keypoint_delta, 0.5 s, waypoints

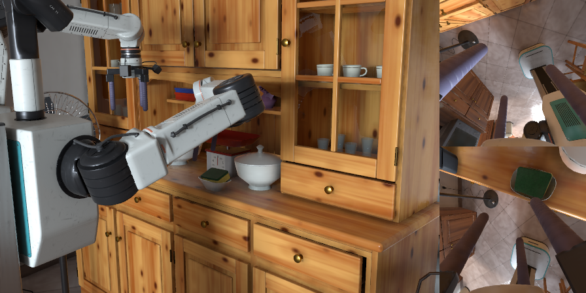R -79 365 1680, -15 87 46, 96 0 29, 86. L -286 197 1593, 0 100 0, 68 0 -73, 116. Camera 536, 0 21 98, 100 2 0

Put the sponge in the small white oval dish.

done
